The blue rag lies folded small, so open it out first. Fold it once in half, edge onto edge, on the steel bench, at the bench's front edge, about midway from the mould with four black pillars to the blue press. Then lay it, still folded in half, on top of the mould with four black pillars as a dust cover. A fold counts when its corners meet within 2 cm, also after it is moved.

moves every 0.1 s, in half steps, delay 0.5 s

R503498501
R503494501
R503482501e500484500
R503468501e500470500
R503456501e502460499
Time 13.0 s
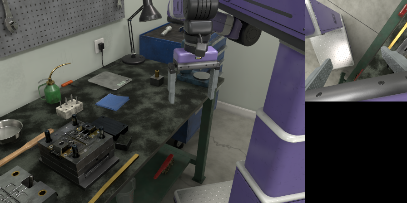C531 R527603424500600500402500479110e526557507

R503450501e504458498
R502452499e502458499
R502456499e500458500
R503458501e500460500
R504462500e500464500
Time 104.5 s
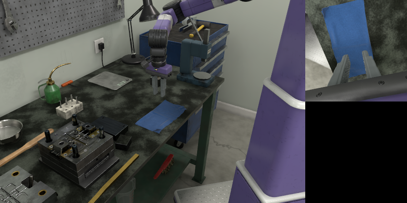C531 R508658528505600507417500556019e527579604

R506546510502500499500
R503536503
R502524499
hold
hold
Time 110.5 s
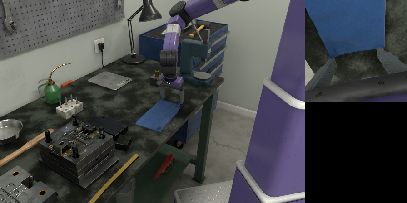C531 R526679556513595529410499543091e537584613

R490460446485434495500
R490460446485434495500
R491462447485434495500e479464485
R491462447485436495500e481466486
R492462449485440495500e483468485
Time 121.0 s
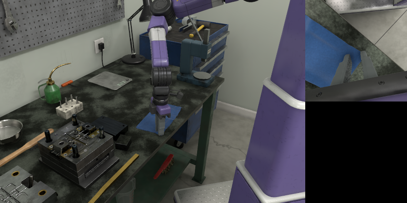C531 R507685492500600500535500406022e511571564

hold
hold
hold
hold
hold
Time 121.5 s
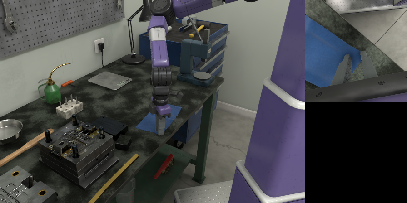C531 R507685492500600500535500406022e511571564

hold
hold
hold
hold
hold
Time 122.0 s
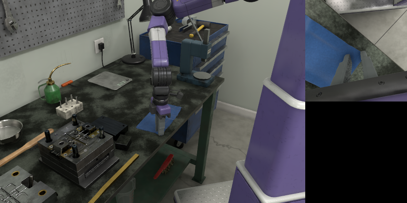C531 R507685492500600500535500406022e511571564

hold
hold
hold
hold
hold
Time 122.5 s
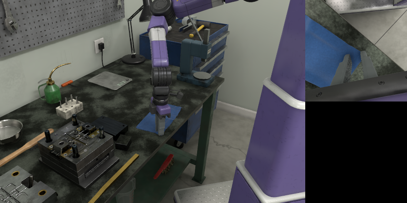C531 R507685492500600500535500406022e511571564

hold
R503488501
R502470504500502500500
R505456511500508500500
R512450523500518500500
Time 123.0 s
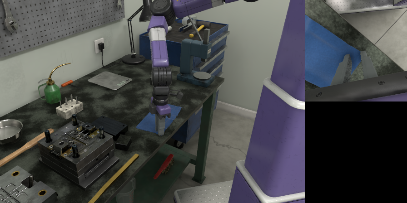C531 R507685492500600500535500406022e511571564

R519446540500534500500
R526442557500550500500
R530438568502558499500
R532438571502562499500
R530440568500560500500
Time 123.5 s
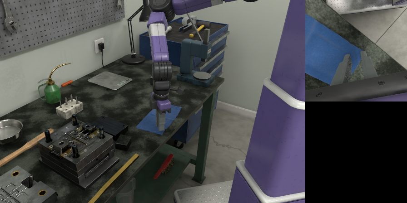C531 R508678494499600500531500405022e510568567

R528444562500556500500
R523454551502546499500
R520466537501534497500
R514478524499520498500
R506490510500508500500
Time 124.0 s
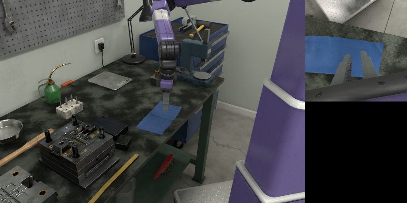C531 R514662510499600500481500402022e512560586

hold
hold
hold
R502510516502500506524
R504526535505500511500
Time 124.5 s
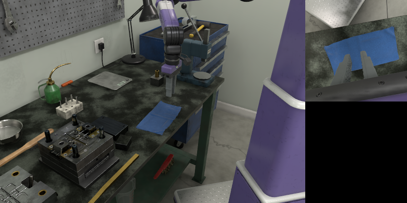C531 R519653521500600500450500413022e518556601

R507544558506498515500
R506556573507498521500
R506562582508496525500
R506564582510496524500
R505562565510498518500
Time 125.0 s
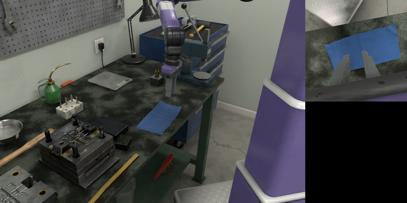C531 R519655524497600501450500413039e518556602

R504556542506500510500
R502546521502500506500
R503540507
R502532499
R501524497
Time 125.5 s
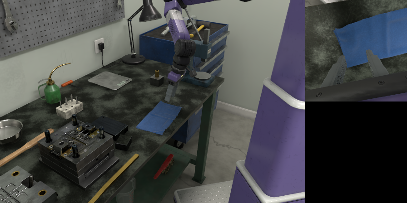C531 R520671544478597508453497412046e526563612

R502512499
hold
hold
R495500489499500503460
R490500476499500503460
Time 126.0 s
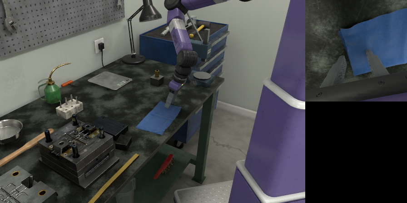C531 R520684548474596510453496412046e530573612

R487500473498500501460
R490500482498500501463
R497500493500500500500
hold
hold
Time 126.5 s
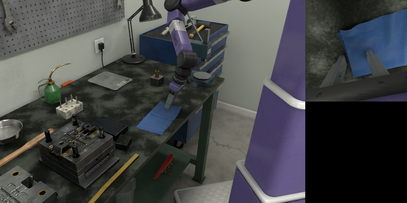C531 R520684547474596510453497412047e530573612

R502500499
R502490499
R502480499
R502466499
R502460499
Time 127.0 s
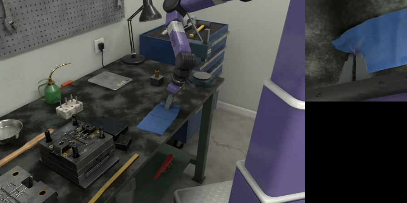C531 R518684543473596510453496412004e528574609

R503472501
hold
hold
hold
hold
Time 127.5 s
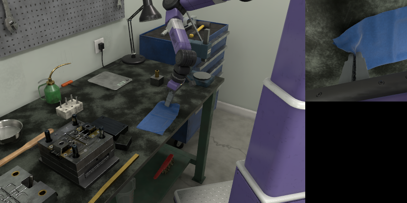C531 R518679543473596509453495412004e527572610

hold
R497482493498500501500
R489464485496500502500
R485452480494500502500
R483442475493500505500
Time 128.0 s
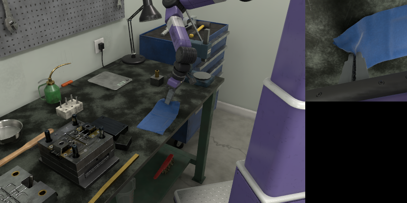C531 R518677543474596509453496412004e527570610

R474432469490502506500
R469424461484502509500
R462422455479502511500
R455424449476504514500
R449424445472504516500
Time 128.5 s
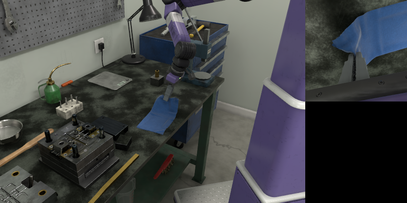C531 R515667539472596506453491412004e526564611

R448426443470502517500
R447426444471502519500
R445428445471504519500
R444430443471504519500
R442432444473504518500
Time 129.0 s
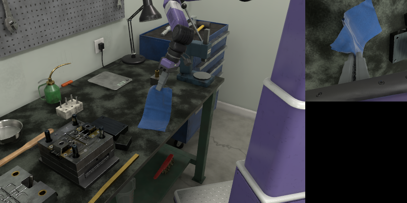C531 R505649528463592490453472416004e526558614

R440432445475504517500
R440432445475504517500
R438434445475504517500
R438434445476504516500
R440436445479502513500e482510473
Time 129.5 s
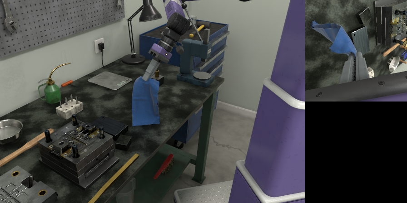C531 R489630512448580468457444429004e529558617

R440436445481502512500e478504468
R440436445481502512500e477502466
R440438445484502513500e477502464
R440442445488500512500e475504454
R441446442489500509500e474502452
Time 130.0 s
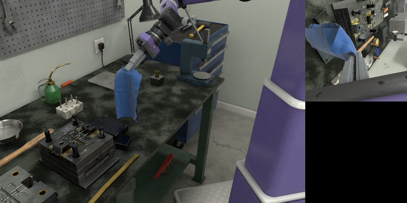C531 R472612497437563455464424446004e527563613

R442454439488500507500e472496449
R443462435490500506500
R443474430492500508500
R443484426494500507500
R444492423495500504500
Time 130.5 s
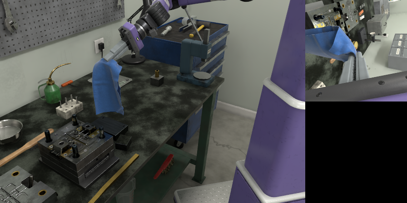C531 R454596482431549447471414457004e520563603

R444494422
R446498421497500503500
R446500421
R450506426
R456510430
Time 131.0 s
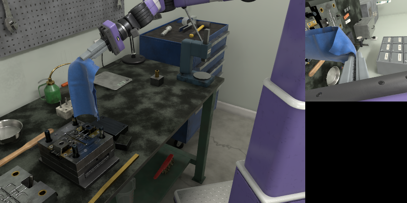C531 R438589463429542444476410464004e512562585

R461510438
R467508447
R474506459502500499500
R483506470
R492502486
